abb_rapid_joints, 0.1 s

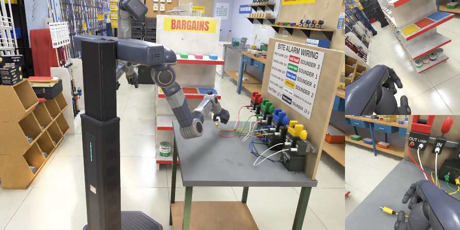R joints 38 31 -53 81 8 -57 68, 629 -206 42, 31 39 -87, 78 -62 0, 8, tips 17 30 106, 18 63 108, 7 44 74, -10 40 66, -21 39 60. L joints 73 33 -57 126 18 -103 50, 426 340 182, 18 -18 -97, -71 -71 0, 8, tips 17 -30 106, 18 -64 108, 6 -44 74, -10 -40 66, -21 -39 59. Torso joints 627. Base. Camera -849 -1063 661, 72 61 -33, 66 -75 5
T_ROB_R: MoveAbsJ [37.6,31.5,-52.7,80.6,7.9,-56.7,67.8], vmax, fine, tool0;
T_ROB_R: g_MoveTo 8.3;
T_ROB_R: Set_thumb [16.9,30.2,105.9];
T_ROB_R: Set_index [17.6,63.5,107.9];
T_ROB_R: Set_middle [6.6,43.5,73.7];
T_ROB_R: Set_ring [-9.8,40.3,65.7];
T_ROB_R: Set_little [-21.5,38.7,59.8];
T_ROB_L: MoveAbsJ [73.4,33.0,-57.2,125.8,18.2,-102.6,49.8], vmax, fine, tool0;
T_ROB_L: g_MoveTo 8.4;
T_ROB_L: Set_thumb [17.5,-30.2,106.4];
T_ROB_L: Set_index [17.6,-63.8,107.7];
T_ROB_L: Set_middle [6.2,-43.5,73.9];
T_ROB_L: Set_ring [-9.9,-40.3,65.7];
T_ROB_L: Set_little [-21.1,-39.2,59.5];
Set_torso [627.2];
Set_base [0.0,0.0,0.0];

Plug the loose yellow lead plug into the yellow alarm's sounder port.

T_ROB_R: MoveAbsJ [36.1,31.8,-52.5,78.5,7.2,-55.3,69.0], vmax, fine, tool0;
T_ROB_R: g_MoveTo 8.4;
T_ROB_R: Set_thumb [16.8,30.5,105.8];
T_ROB_R: Set_index [17.5,63.2,107.8];
T_ROB_R: Set_middle [6.6,43.3,73.4];
T_ROB_R: Set_ring [-9.8,40.2,65.7];
T_ROB_R: Set_little [-20.8,38.8,59.1];
T_ROB_L: Set_thumb [17.0,-30.5,106.4];
T_ROB_L: Set_index [17.3,-64.1,107.5];
T_ROB_L: Set_middle [6.2,-43.6,73.3];
T_ROB_L: Set_ring [-9.9,-40.4,65.7];
T_ROB_L: Set_little [-20.8,-39.3,59.2];
Set_base [0.0,-0.1,0.0];
